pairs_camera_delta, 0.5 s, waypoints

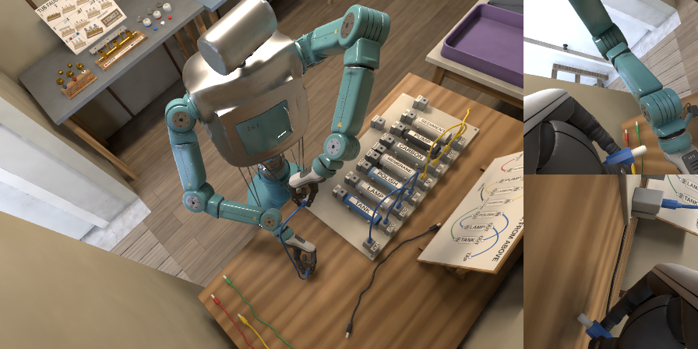R 159 340 1067, 10 99 10, 97 -8 -25, 2, tips 17 36 124, 16 60 126, 7 45 62. L 125 84 892, 13 82 56, 97 0 -23, 2, tips 16 -35 124, 16 -60 125, 6 -45 63. Base. Camera 1147, -20 -46 -87

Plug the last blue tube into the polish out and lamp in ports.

R: position x=+3 y=+1 z=+5 rotation rx=+0.0 ry=-0.1 rz=-0.1 grip=-2 thumb thumb_x=+2 thumb_y=+18 thumb_z=-7 index index_x=+2 index_y=-17 index_z=-6 middle middle_x=+0 middle_y=+0 middle_z=+0 | L: position x=+0 y=+0 z=+0 rotation rx=+0.0 ry=-0.1 rz=+0.1 grip=-2 thumb thumb_x=+2 thumb_y=-15 thumb_z=-5 index index_x=+3 index_y=+15 index_z=-5 middle middle_x=+0 middle_y=+0 middle_z=+0 | base forward=+0 left=+0 turn_left=+0.0
